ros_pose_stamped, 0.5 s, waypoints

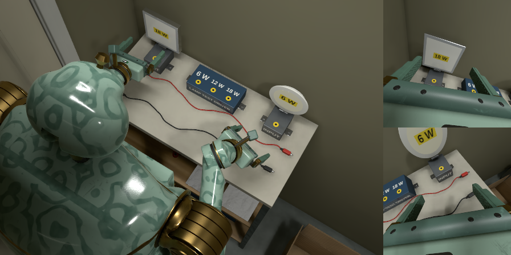R 419 -198 982, 70 -22 -68, -31 -95 -1, 110. L 489 235 1059, 97 4 -24, 6 -100 6, 110. Base. Camera -103 -314 2166, 36 23 -91, 54 -84 0
right_pose: {position: {x: 0.4190, y: -0.1978, z: 0.9816}, orientation: {x: 0.904, y: -0.146, z: 0.397, w: 0.060}}
right_gripper: {position: 0.1100}
left_pose: {position: {x: 0.4890, y: 0.2348, z: 1.0585}, orientation: {x: 0.786, y: 0.042, z: 0.616, w: 0.008}}
left_gripper: {position: 0.1100}
base: {forward: 0.0000, left: 0.0000, turn_left: 0.000}

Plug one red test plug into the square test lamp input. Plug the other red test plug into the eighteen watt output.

right_pose: {position: {x: 0.4190, y: -0.1981, z: 0.9818}, orientation: {x: 0.904, y: -0.146, z: 0.397, w: 0.060}}
left_pose: {position: {x: 0.4165, y: 0.2012, z: 0.9795}, orientation: {x: 0.906, y: 0.145, z: 0.393, w: -0.067}}
base: {forward: 0.0002, left: 0.0000, turn_left: 0.000}
